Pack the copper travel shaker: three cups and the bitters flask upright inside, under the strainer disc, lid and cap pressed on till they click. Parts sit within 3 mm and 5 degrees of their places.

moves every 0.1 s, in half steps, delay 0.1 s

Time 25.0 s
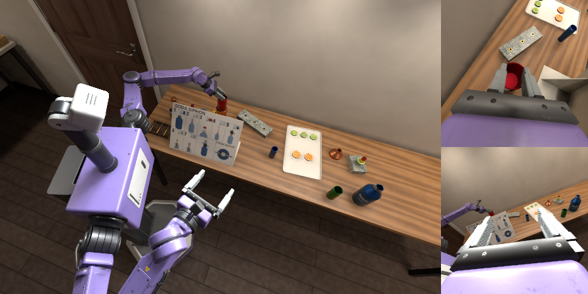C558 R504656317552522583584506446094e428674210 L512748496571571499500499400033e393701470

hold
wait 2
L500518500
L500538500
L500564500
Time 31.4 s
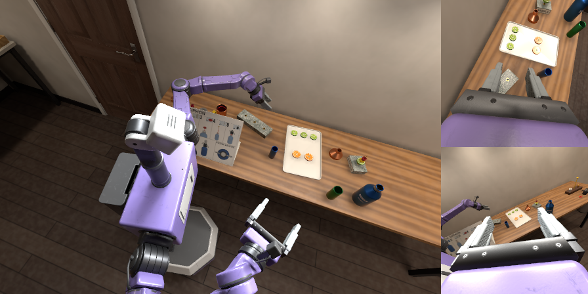C558 R553656299557522579580506440094e469674197 L572736477571571495493500400050e452700459

B516501576
B517501580
B517501583
L498500501 B518501586
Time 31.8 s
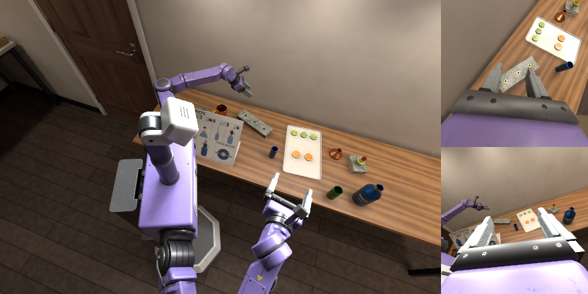C558 R563656324539522590591506459094e504674206 L543736501570571510515500401050e430700457

R500500500 B518501588
B519501590
B519501591
B519501592
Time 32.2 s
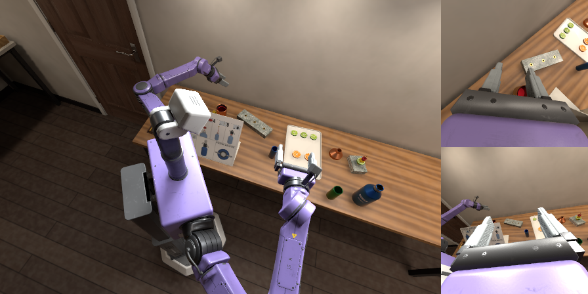C558 R569656353515522596598506483094e541674224 L504736520565571527539500408050e406700449

B519502592
B519502592
B519502590
B518502587
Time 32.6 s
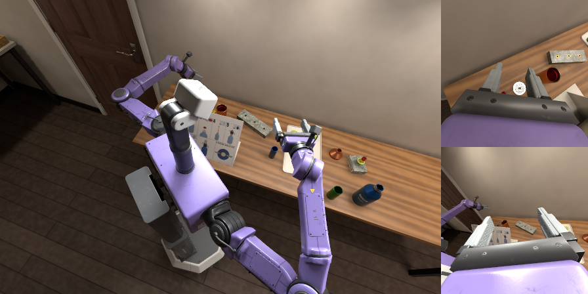C558 R566656384490522597599506509094e572674252 L461736529556571543561499421050e384700435

B518502584
B517502581
L500500500 B516501578
B515501574
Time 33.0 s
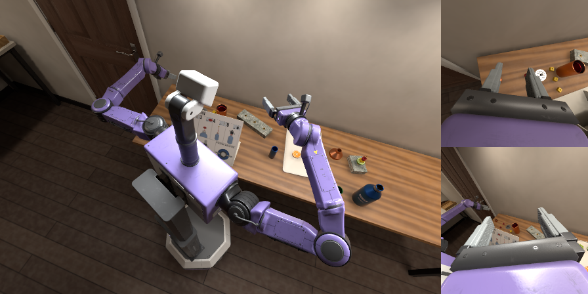C558 R557656411467522592595506532094e593674284 L421737527545571555578499438050e368700418

B515501569
B514501565
B513501559
L502500499 B511501554
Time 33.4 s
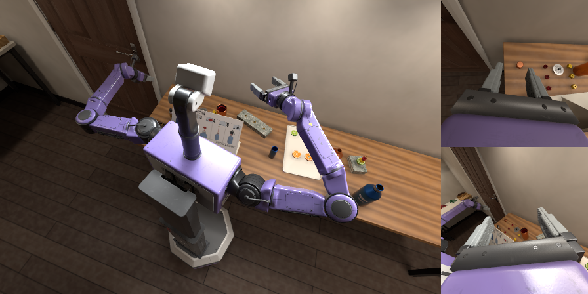C558 R545656431451522584587506549094e605674313 L389737519533571563589499454050e358700401

R501500497 B510501547
L502498499 B509501541
B508501535
B506501529
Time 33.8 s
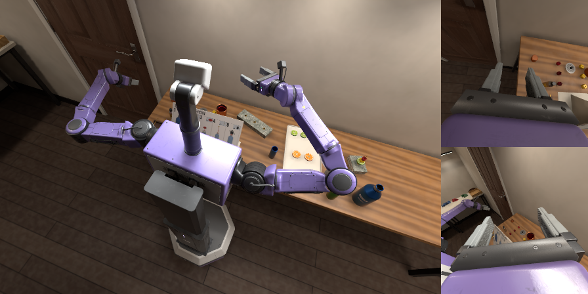C558 R535656442441522577580506560094e610674333 L370737510525570566594499465050e353700390

R502500499 L503500501 B505501522
B503500514
L503500501 B502500508
R503500497
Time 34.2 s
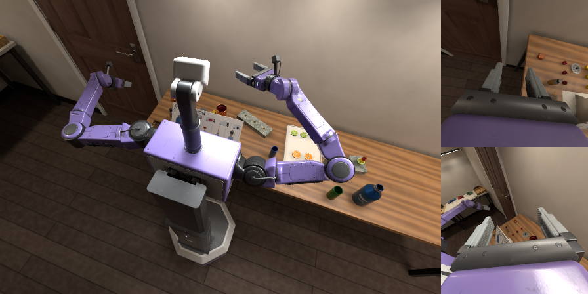C558 R531656446437522575577506563094e611674340 L363737507522571567595499469050e352700386

hold
R502500499
hold
hold
R518512496498506501500 L518510496500502500500
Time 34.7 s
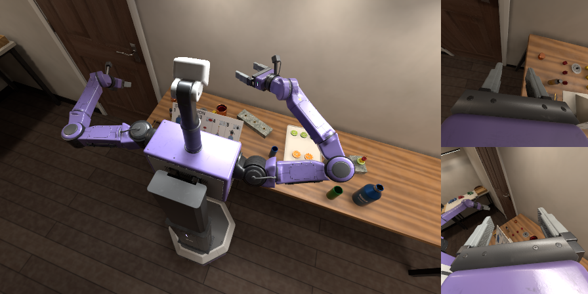C558 R531656446437522574577506564094e611674340 L363737507522571567595500470050e352700386

R538524493496514501490 L540520492500504500500
R571542490492524503500 L571536485500508500500
R598552489489534504484 L597546480500512500500
R619562490487540505500 L617558478498514501500
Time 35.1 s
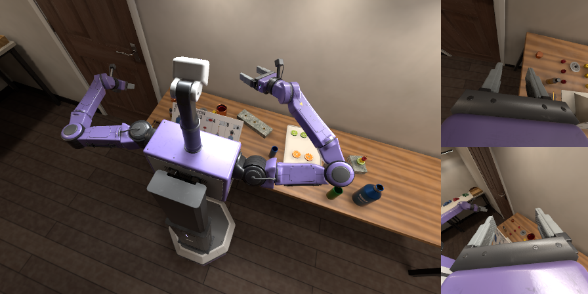C558 R538660445443523579582508557076e611678337 L370740506523571567594500467050e352701385

R632568489485546505491 L627564476498516501500
R636572490485548505500 L633568474498516501500
R638572489483550506492 L635570473500516500500
R640572487483550506500 L635570473500516500500e502494535
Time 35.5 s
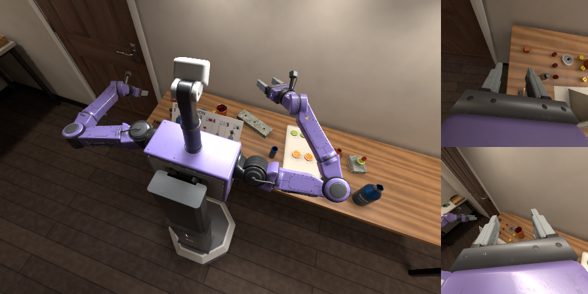C558 R561672443465528589593515532059e611695327 L392752502529571564591500459050e352701387

R640572482483550506491 L635568473500518500500e502488548
R641574478483550506500 L630566473498516501500e505492556
R639574474483550506492 L622564474498516501500e507494561
R635576469482550504500 L603552478498512501500
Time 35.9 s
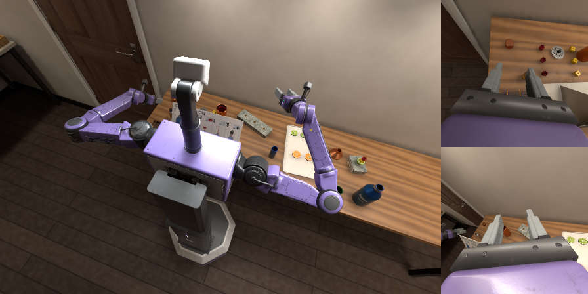C558 R582683440488535593598521505042e608707320 L412762498534572561587500451050e353700395

R633576461484548503491 L581542482500510500500
R628580455484548503500 L555528489500508500500
R624580448484550503492 L535518492
R617584441483550506500 L520510495
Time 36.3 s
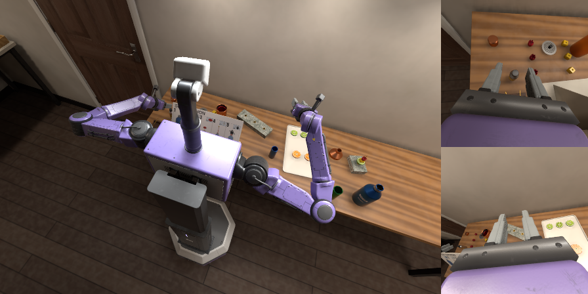C558 R600694435507542590596522482025e605713315 L423768496536572559585500447050e354700400

R613586435483550506492
R606588428483550506500
R600590422482550504493
R591592417482550504500e454514448
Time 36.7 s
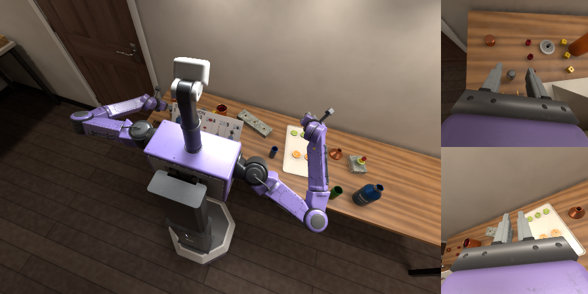C558 R619709424531551580585523452010e596721306 L424769495537572559585500447050e354700402

R586592412482550504500
R580594408484550503500
R575596406484550503500
R570596403485550505500
